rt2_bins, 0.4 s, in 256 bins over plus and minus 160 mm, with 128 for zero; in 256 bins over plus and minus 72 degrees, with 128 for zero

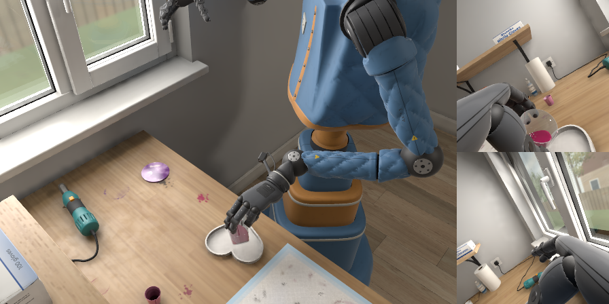R 462 -31 1207, -1 90 -43, 100 2 1, 96, tips 17 -13 122, 29 106 124, 6 107 125, -18 107 121. L 332 403 844, 45 30 -84, -55 -65 -53, 47, tips 17 -9 124, 26 -74 125, 6 -73 125, -13 -42 57. Camera 364 1077 1700, -1 -74 -67, -100 2 -1

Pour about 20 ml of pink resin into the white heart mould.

0 128 128 128 128 128 128 0 128 128 128 128 128 128 128 128 128 128 128 128 120 137 125 130 128 128 169 128 128 128 128 128 128 128 128 128 128 128 128
